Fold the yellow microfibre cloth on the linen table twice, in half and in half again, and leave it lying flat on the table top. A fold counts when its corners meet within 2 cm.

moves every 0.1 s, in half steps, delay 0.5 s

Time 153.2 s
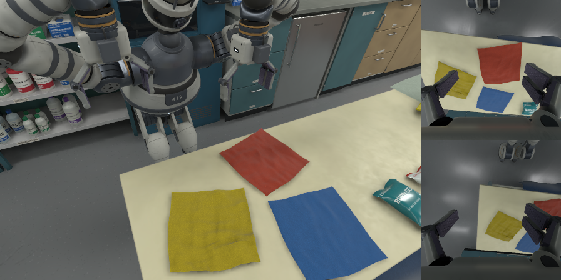C544 R449574358500600500585500553120e390549366 L521584382500600500585500553120e550546440

hold
R501502498 L501500498500502500500
R502502497500498500491 L501502496500504500493
R506506492500494500500 L500506490498510499500
R509510487500490500483 L499508484499518497490
R514514480500484500500 L500510478498526496500
R518518474500482500488 L500512471498532496490
R522522472500478500500 L500516468496536495500
R523524470498478499487 L501518467497538493490
R522526469498478499500 L499518466497540493500
R520526470498478499487 L499518466497538493490e491518477
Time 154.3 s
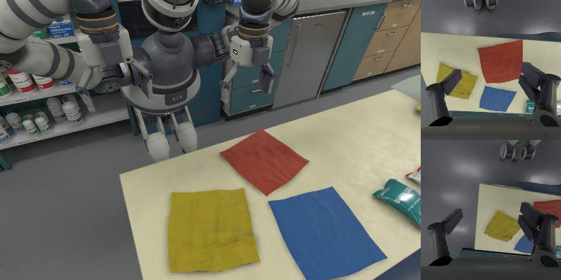C544 R450575357500600500583500556103e391550366 L521585380501600499588500547106e549546439

R520528470500478500500 L499520466496538495500e494520477
R522528469500478500488 L501522467496538495489e495518479
R523530470500478500500 L499522466496540495500e494516481
R523530470498478499488 L499522466496540495490e493516483
R522532469498478499500 L499522466497540493500e491516482
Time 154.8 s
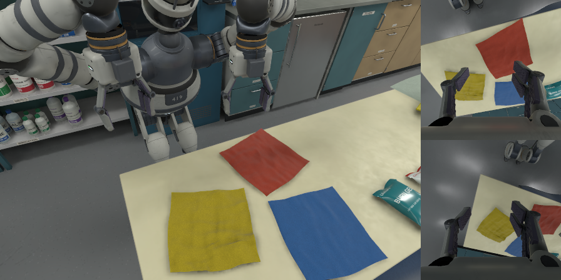C544 R455581350500600500572500570079e395552362 L521589373505600497598496518087e546549434

R522532469498478499493 L499524466497538493495e491518482
R520532470498478499500 L499522466495538494500e494516484
R520534470500478500500 L501524467496538495500
R522534469498476499500 L499524466496538495500
R523536470498478499500 L499526466496538495500
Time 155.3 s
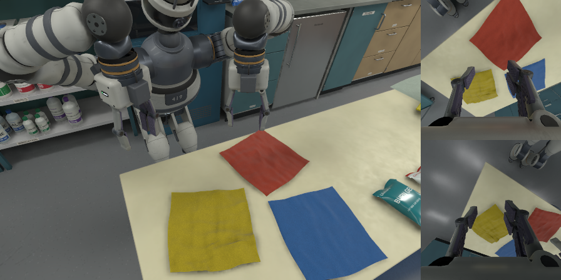C544 R460588342500600501557500582049e400555359 L521594364507599493598492484060e544553428

R522538472498478499500 L499528466496538495500
R520536470500478500500 L501526467497538493500
R522538469500478500500 L499526466497540493500
R522540469498478499500e524524487 L499528466495540494500
R523540470498478499500e524526487 L501530464495540494500
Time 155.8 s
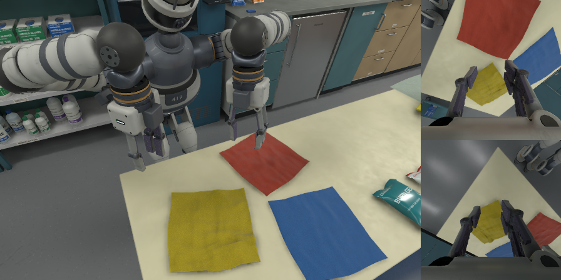C544 R466596335500600500539500592042e405559356 L521600356509599488587486453055e542558423

R522540472498478499500 L499530466496538495500
R520542470498478499500 L499530466496538495500e494528484
R520546470500476500500 L499532466496538495500e493530483
R522544469498478499500 L499532466496538495500e490528483
R520544470498478499500 L498530467497538493500e486524485
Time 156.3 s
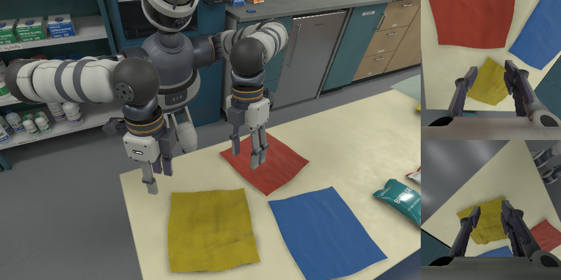C544 R471606327500600501521499598042e411563353 L521607347509598482566481427055e540562420

R518540474498482499500 L500528471496534495500
R518534478498484499500 L500524476496528495500
R513526485500488500500 L501520481498520496500
R508516488500492500500 L499510487499514497500
R503508495498496499500 L500506493498508499500
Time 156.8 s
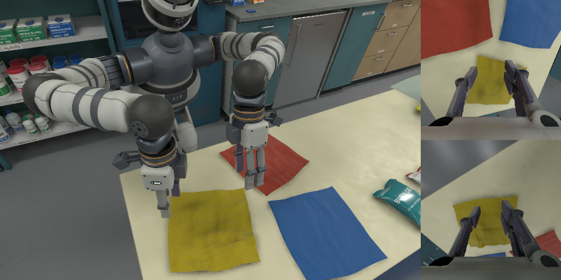C544 R476617320500600501502499600042e418569351 L521615339506597478537477410055e537569415

hold
R500500500 L500500500
hold
hold
R498510499 L497514498500502500500
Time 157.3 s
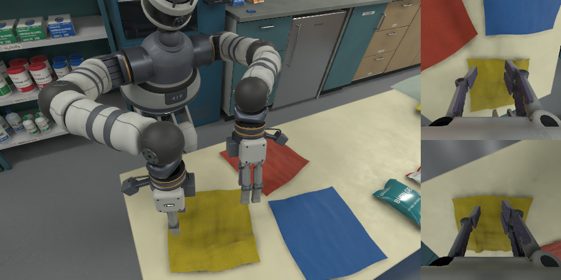C544 R480624315500600501489499599042e423573350 L521620333504597475516475404055e534573413

R497522501500502500500 L495528494500506500500
R494534501e490520493 L493540493500506500500
R496536502500504500500e490520493 L493540493500506500500
R497532501e496516495 L495538497
R498522499e499508497 L497528498
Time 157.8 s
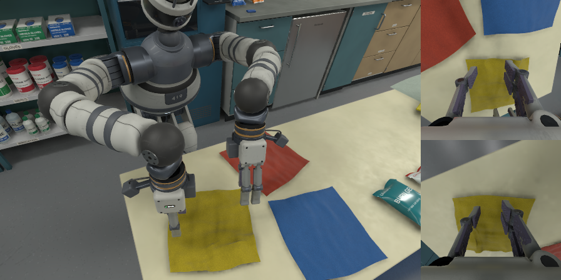C544 R480625314500600500488500599042e423573350 L521621333504597474514474404055e534573413

R500518500e499512497 L500522500
R499512502e497508498 L500514500
R499508504500498500500 L498508506
R497508508500494500500 L494508513500496500500
R493508514502490501500 L486506527500490500500
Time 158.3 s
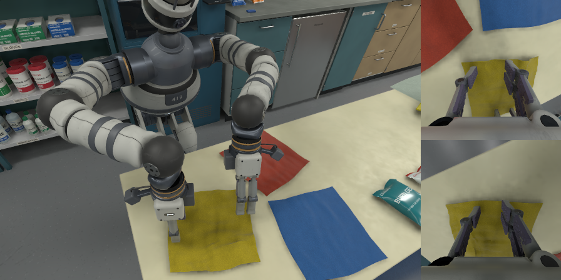C544 R479632314500600500491500600042e421576349 L519630331503597474510474404055e534578411

R487508523502486501500 L479504541500486500500
R482508529502480501500 L472502554500482500500
R481508535500478500500 L467500562502478501500e533482523
R481508535502478501500 L464500563502478501500
R481508535502478501500 L464500563502478501500
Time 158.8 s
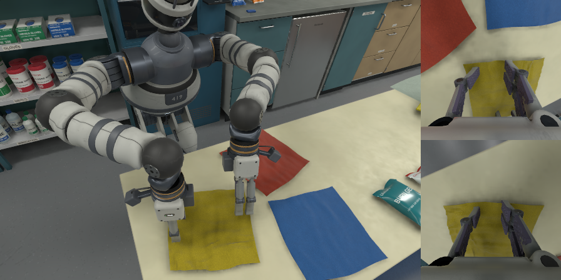C544 R479633316501600500488500599042e420577349 L518632333504597474512474404054e536579412

R483508532501478503500 L467500555502480501500
R484508530502480501500 L470502550502482501500
R488508521502486501500 L478502536502486501500
R491508513502492501500 L485500521502492501500
R495508507 L493490510503496499500e498500499
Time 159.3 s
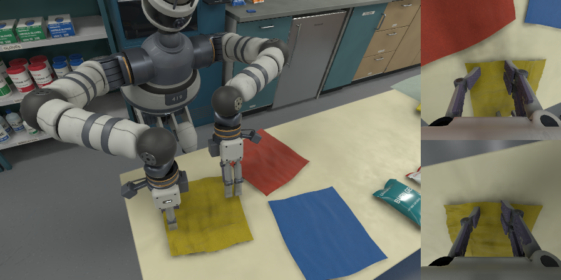C544 R475633323501600500472500596042e413577349 L511632347508596475527473408054e544574417

R497508505502498501500 L497478501503498499496
L504468488508500503500
R499508502 L507466476513500506492
L509474465520500509500
L511482459524500511489
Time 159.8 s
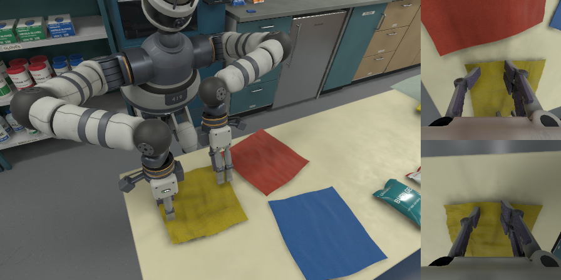C544 R473633328500600499461501592042e408576349 L505632356510596476538474412054e545569419

L510492461522500510500
L511498466519500508500
L508500474514500505500
L505500482508500503500
L504502491503500499500
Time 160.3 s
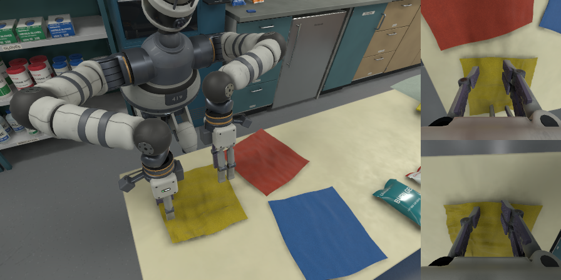C544 R473633328500600500460500592042e408576349 L506625352506599487540485409045e541569417

L502502497
hold
hold
hold
L502512497500504500500
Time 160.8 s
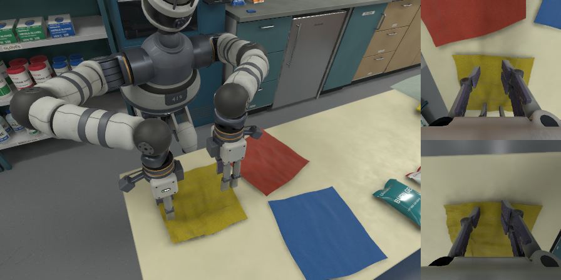C544 R473633328500600500460500592042e408576349 L508624345499600500540500408043e527574410

L503524495500506500500
L502534494500508500500
L502536494500508500500
L502534497500506500500
L501526498
L501518498
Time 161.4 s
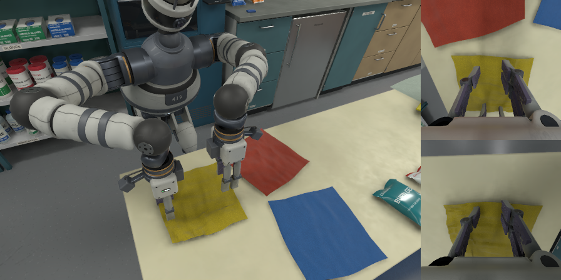C544 R473633328500600500460500592042e408576349 L509625345500600500539500408043e526575410

R500510500500500500492 L500512500500500500492
L500510500
R500510500502498501490 L500510500500500500490
hold
L501510498500498500490
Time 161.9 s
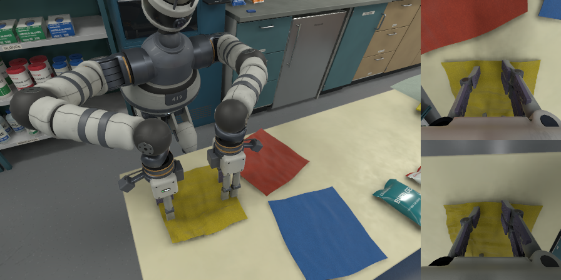C544 R473633328500600500460500592042e408576349 L509633344500600500534500406043e527579409

R500510500500498500490 L501512496500498500490
R499510497500498500490 L501512496500498500490
R499510497500498500490 L499512497500498500490
R499510497500498500490 L499512497500498500490
R499512497500498500490 L501512498500498500492
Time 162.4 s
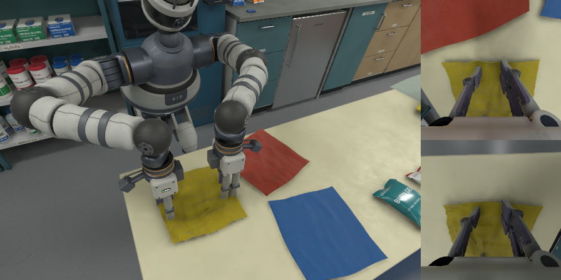C544 R473633328500600500460500592040e408576349 L509633344500600500534500406034e527579409

R499512497500498500492 L501512498500498500493
R501512498500498500494 L501512498
hold
hold
L499512497502498501500
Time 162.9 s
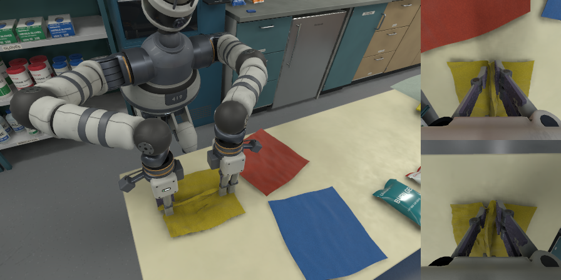C544 R472634329500600500458500591015e408576349 L509634344500600500536500407013e527579409

R499510497502498501500
R499510497502498501490
hold
hold
R501510498500500500508
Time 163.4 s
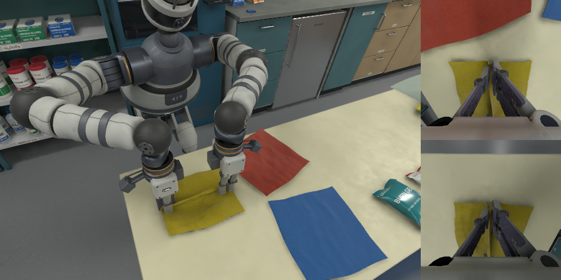C544 R472634329500600500457500590005e408576349 L509634344500600500537500407005e527579409

hold
R499510497500502500518
hold
R499512497502502501517
hold
R500512500500502500513
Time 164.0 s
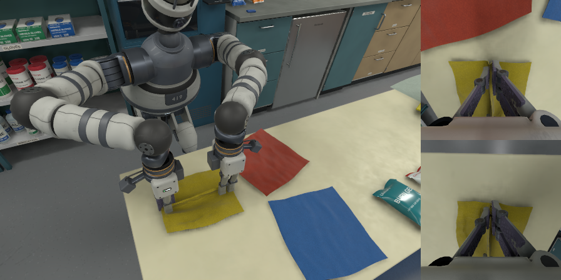C544 R472634329500600500456500590003e408576349 L509634344500600500538500407004e527579409

R500512500500502500500
hold
R499512497500502500500
R498510499
R498502499
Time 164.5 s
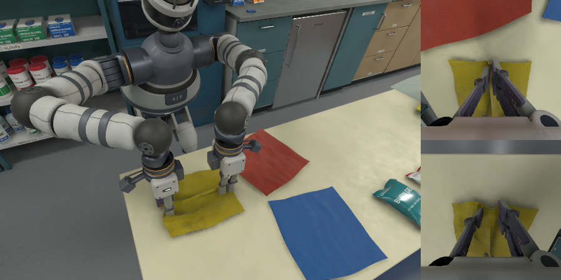C544 R473633328500600500458500591034e408576349 L509634344500600500538500407004e527579409

R501490498
R501472498e502494501
R501458498
R498460499502498501500
R501470498
